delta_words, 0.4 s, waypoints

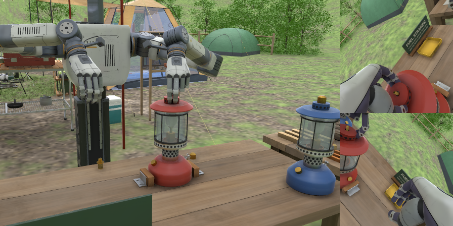R -239 223 999, 0 100 0, 67 0 -74, 17, tips 15 31 124, 21 63 125, 4 63 125, -12 64 122, -28 66 109. L 13 230 1064, 0 100 0, -5 0 100, 43, tips 15 -15 124, 23 -74 125, 6 -73 126, -10 -41 63, -21 -39 57. Base. Camera 524, 1 26 97, 100 -2 0

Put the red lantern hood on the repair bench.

R right 0 open 1t500500500i500499500m500499500r500500500 L up 3 tipaway 0 close 15t501477495i499512498m500513496r500500495l500500496 B500500500
